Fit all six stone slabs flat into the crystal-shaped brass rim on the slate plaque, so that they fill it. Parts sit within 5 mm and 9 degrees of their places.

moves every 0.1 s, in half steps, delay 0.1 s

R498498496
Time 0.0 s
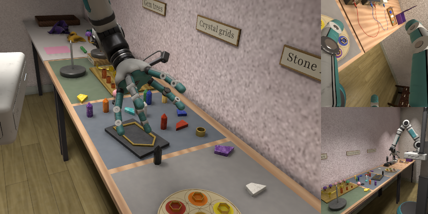C528 R500587407553552432426489434158t500410647i585472647m553573647r447573647l415472647e436463416

Ri502499499l498499499
Ri510497495l490497495
R499498499i519494489l481494489
Ri518494489l482494489
Ri516495489l484495489
Ri512496491l488496491
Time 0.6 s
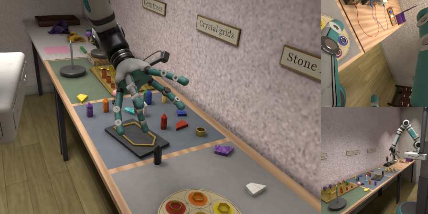C528 R500586407553552432426489434158t500410647i603466637m553573647r447573647l397466637e436463416

hold
hold
hold
B503503500
B510510500
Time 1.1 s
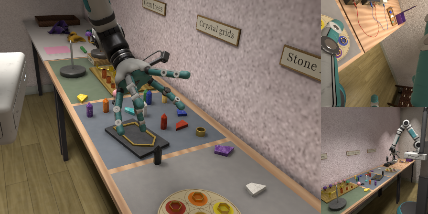C528 R500586407553552432426489434158t500410647i613463629m553573647r447573647l387463629e436463416

B519520500
B528529500
R503502506 B535536501
B540540501
B543543500
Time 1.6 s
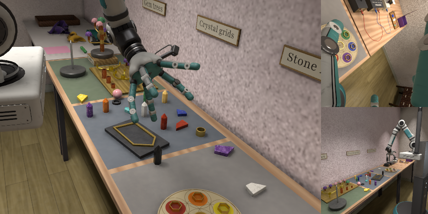C528 R509586425553552433426489434158t500410647i613463629m553573647r447573647l387463629e444463431

B542543500
B539540500
B535535500
B528528501
B520520501
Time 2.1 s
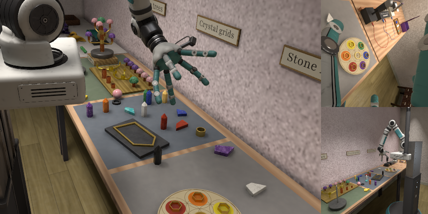C528 R523587453553551432426489434158t500410647i613463629m553573647r447573647l387463629e458463459

B510511500
hold
hold
hold
hold
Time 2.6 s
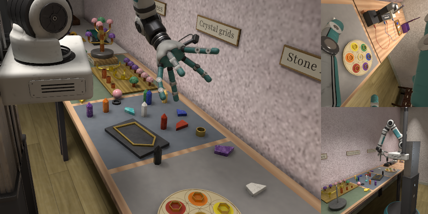C528 R525586457553552433426489434158t500410647i613463629m553573647r447573647l387463629e461463466

hold
hold
hold
hold
R500500508507506498500t500502500m499499500r501499500
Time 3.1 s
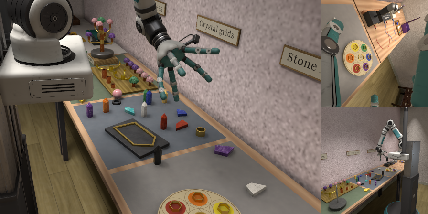C528 R525587458553552432426489434158t500410647i613463629m553573647r447573647l387463629e461463466

R504502522513514495500t500505500m497496500r503496500
R506506538521524492500t500508500m495493500r505493500
R508510551528530490500t500510500m494492500r506492500
R510514558529534489500t500510500m494492500r506492500
R511516559531536487500t500508500m494492500r506492500
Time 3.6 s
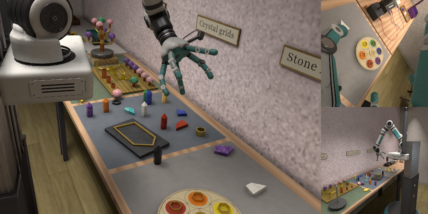C528 R527589468543560433414505449143t500420647i613463629m547564647r453564647l387463629e463465468

R510520560532536489500t500506500m494491500r506491500
R510520560531536490500t500505500m494491500r506491500
R510520560531538490500t500506500m494491500r506491500
R511522562531538490500t500507500m494491500r506491500
R511524562531536490500t500507500m493491500r507491500
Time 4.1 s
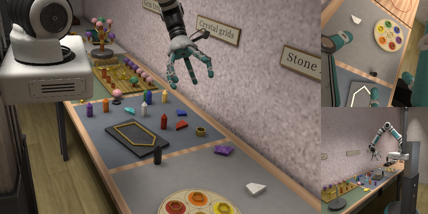C528 R530595486527575440404524487115t500431647i613463629m538552647r462552647l387463629e468470474

R510526563531536490500t500508500m493491500r507491500
R511528565531538493500t500508500m493491500r507491500
R511528565531538493500t500508500m493491500r507491500
R511530567531540493500t500508500m493490500r507490500
R510532569529540494500t500509500m493490500r507490500
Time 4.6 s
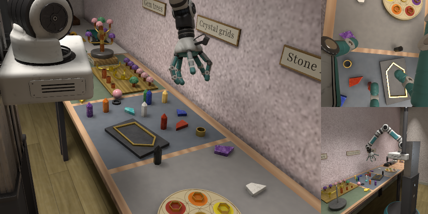C528 R533604505514588456409530530085t500443647i613463629m528539647r472539647l387463629e473476478

R512534573528538496500t500510500m493491500r507491500
R512536576528538496500t500511500m497495500r503495500
R512540579530540497500t500511500m498497500r502497500
R512542579530540497500t500511500
R512544582528538499500t500504499m497496499r503496499
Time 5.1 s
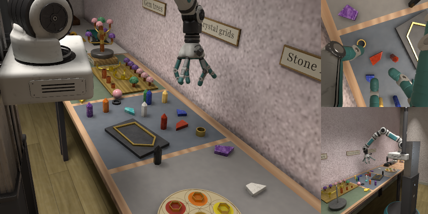C528 R536615527504597477430519568059t500459647i613463629m521529647r479529647l387463629e479486484

R512546584527536500500t500510496i498501502m493491496r507491496l502501502
R514546583524532500500t500503500i500500499m500500499r500500499l500500499
R512544579521528500500i500500499m502502501l500500499
R508534562514518499500i501500499r497505502l499500499
R505524539508510500500
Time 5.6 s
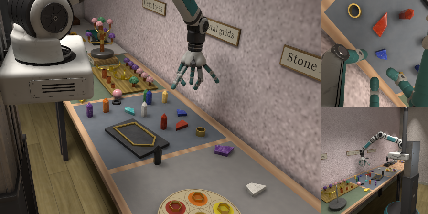C528 R540628551500600497455503589051t500466647i612464630m520527646r481527646l388464630e484502492

R499510518i501500500l499500500
R499502504m500501500
hold
hold
R498496496
hold
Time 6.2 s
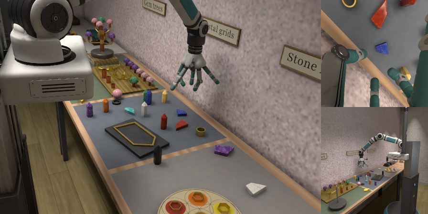C528 R540630555500600499457501590053t500465647i613463629m520528647r480528647l387463629e485507494

R496490499
R493478502
R482486514
R465514530
R462550533
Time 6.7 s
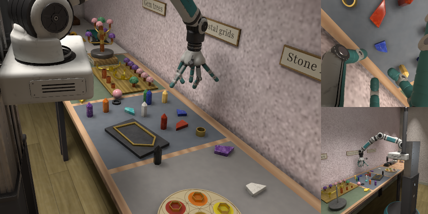C528 R539628557500600500457500590053t500465647i613463629m520528647r480528647l387463629e484505494

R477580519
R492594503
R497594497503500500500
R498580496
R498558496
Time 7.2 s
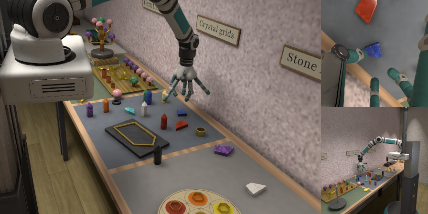C528 R533649562500600500457500590053t500465647i613464629m520528647r480528647l387463629e484521500

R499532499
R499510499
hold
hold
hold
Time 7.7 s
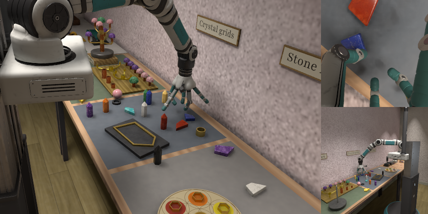C528 R533658562500600500457500590053t500465647i613464629m520528647r480528647l387463629e485528501

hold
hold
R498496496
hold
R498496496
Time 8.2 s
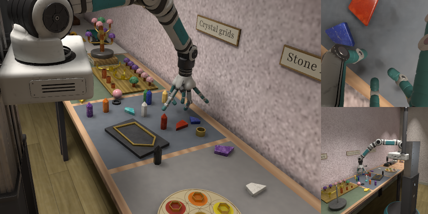C528 R533658562500600500457500590053t500465647i613464629m520528647r480528647l387463629e485528501

hold
hold
R498484496500504500500
R501472493500512500500
R505476488500530500500
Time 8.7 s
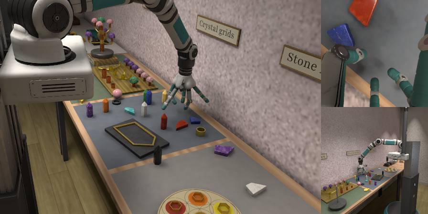C528 R533656561500600500459500591053t500465647i613464629m520528647r480528647l387463629e485527501

R509490484500550500500
R513498482500560500500
R515498481500562500500
R515496481500562500500
R513496482501564499500
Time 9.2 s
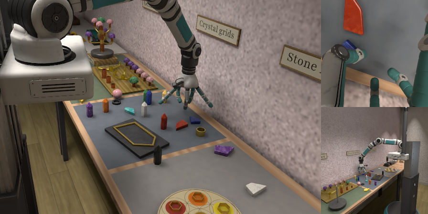C528 R537654557500600500508500600053t500465647i613464629m520528647r480528647l387464629e486524499

R512498481500564500500
R513498480500562500500
R515498481500562500500
R513496482500562500500
R513496482500562500500
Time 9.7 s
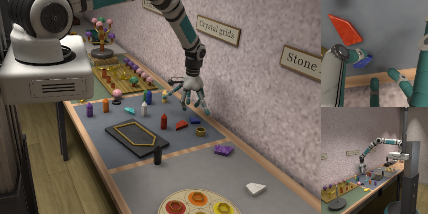C528 R541654553500600500564500577053t500465647i613464629m520528647r480528647l387464629e489523497

R513498482500564500500
R512498481500564500500
R512498481500562500500
R513498482501562499500
R515500481501562499500
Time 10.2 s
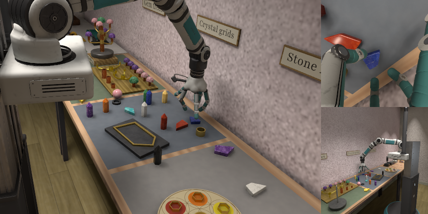C528 R545654548500600500596500527053t500465647i613464629m520528647r480528647l387464629e491523494

R515502481500562500500
R512504484500556500500
R508512488500540500500
R504516493500524500500
R500512494
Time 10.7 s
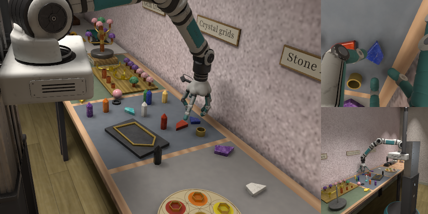C528 R548657545500600500598500479053t500465647i613464629m520528647r480528647l387464629e493524492

hold
R500498497501500499500
hold
R498496496500500500500
R497498497
R496508499
